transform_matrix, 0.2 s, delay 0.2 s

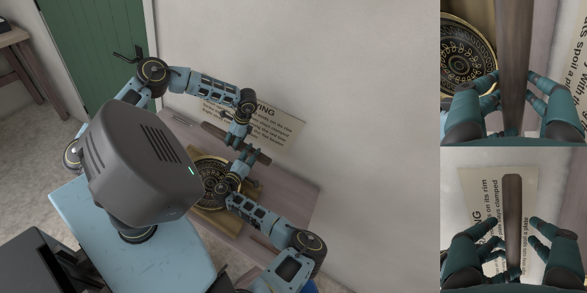R 554 38 150, 98 18 0, 0 1 -100, 49, tips 18 -33 131, 19 33 131, -19 33 131, -19 -33 131. L 544 121 151, 0 0 -100, 98 18 0, 33, tips 19 24 130, 19 -25 131, -19 -24 131, -19 24 131. Base. Camera 20 -158 855, 52 34 -79, 68 -72 13
right matrix: 0.175 -0.004 0.985 0.554 -0.985 0.008 0.175 0.038 -0.008 -1.000 -0.003 0.150; gripper: 0.049; thumb: 0.018 -0.033 0.131; index: 0.019 0.033 0.131; middle: -0.019 0.033 0.131; ring: -0.019 -0.033 0.131
left matrix: -0.182 0.983 -0.004 0.544 0.983 0.182 0.000 0.121 0.000 -0.004 -1.000 0.151; gripper: 0.033; thumb: 0.019 0.024 0.130; index: 0.019 -0.025 0.131; middle: -0.019 -0.024 0.131; ring: -0.019 0.024 0.131
base: 0.000 0.000 0.000

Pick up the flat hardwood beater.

right matrix: 0.177 -0.005 0.984 0.555 -0.984 0.007 0.177 0.038 -0.008 -1.000 -0.004 0.149; gripper: 0.040; thumb: 0.018 -0.028 0.131; index: 0.019 0.028 0.131; middle: -0.019 0.028 0.131; ring: -0.019 -0.028 0.131
left matrix: -0.182 0.983 -0.004 0.544 0.983 0.182 -0.001 0.121 0.000 -0.004 -1.000 0.152; gripper: 0.018; thumb: 0.019 0.016 0.129; index: 0.019 -0.013 0.128; middle: -0.019 -0.011 0.127; ring: -0.019 0.010 0.127
